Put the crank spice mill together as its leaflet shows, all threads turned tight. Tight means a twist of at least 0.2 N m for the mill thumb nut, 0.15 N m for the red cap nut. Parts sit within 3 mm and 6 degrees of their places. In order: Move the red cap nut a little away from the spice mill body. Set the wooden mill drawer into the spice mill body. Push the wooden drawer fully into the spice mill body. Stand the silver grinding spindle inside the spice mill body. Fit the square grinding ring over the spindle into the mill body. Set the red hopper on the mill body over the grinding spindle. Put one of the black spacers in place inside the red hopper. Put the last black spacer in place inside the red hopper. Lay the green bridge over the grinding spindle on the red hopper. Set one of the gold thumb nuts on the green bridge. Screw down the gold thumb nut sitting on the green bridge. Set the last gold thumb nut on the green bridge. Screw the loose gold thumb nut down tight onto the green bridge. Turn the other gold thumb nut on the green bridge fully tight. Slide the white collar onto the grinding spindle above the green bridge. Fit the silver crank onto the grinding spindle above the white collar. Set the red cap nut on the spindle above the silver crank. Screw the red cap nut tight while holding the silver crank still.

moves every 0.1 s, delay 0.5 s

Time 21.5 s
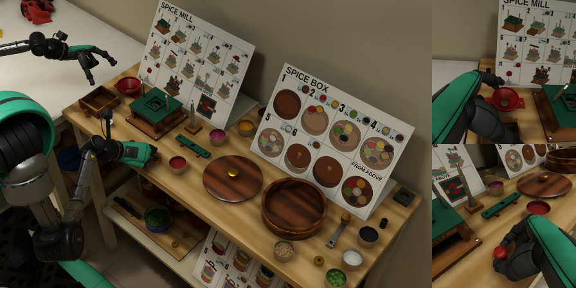C546 R449802532513574566598500481012t515528624i515565625m507545562r490542556l478542551e411762420 L409774593560573468453500412096t515512623i524395624m506394625r490460566l478461560e290735555

Rt499493500i500503500m499500507r500499505l501498505
Ri499503500r500500504l500500503
Rt499498500m500500503r500501503l500500503
Rt499500500i499500500r500500503l500500503
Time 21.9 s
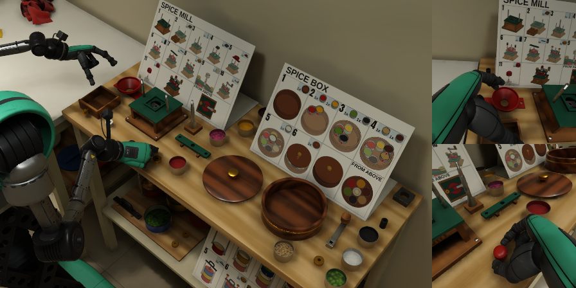C546 R449802532513574566598500481019t516524624i516571625m507544565r490542558l478542552e411762420 L409774593560573468453500412096t515512623i524395624m506394625r490460566l478461560e290735555

Rt500507500i500495500r500500501l501500501
Rt500512499i501490499m500500497r500500498l500500498
R500500499t500513499i501488498l501500497 Lt500497501i500506501m500503500
R499494494i501494499m500500497r500500497 L497502498500496500500t500492501i500511501m500508500
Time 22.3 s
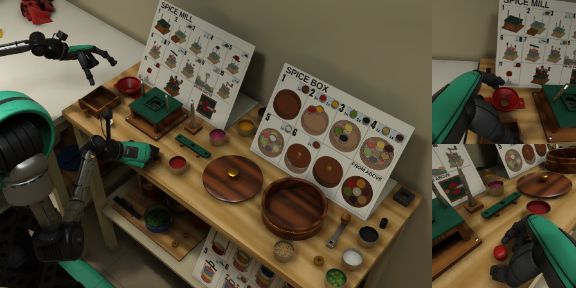C546 R449802532513574566598500481028t515516624i515574625m506544573r490540564l478539558e411762420 L409774593560573468453500412096t515512623i524395624m506394625r490460566l478461560e290735555

R499486488t499494501i499508501m500500502r500500502l500500502e504497487 L494504497500491500500t500488501i500514500m500512500
R502477483500497500500t500490501i499511501r500500502l500500502e511494479 L492507494500486500500t500488500i500512500m500512500
R505476485500495500500t500491501 L492505494500486500500t500489500i500512500m500512500
R505486491500496500500t500497500i500503500m500500502r500500502l500500501 Lt500488500i500513500m500512500
Ri500499500 Lt500486500i500512500m500512500
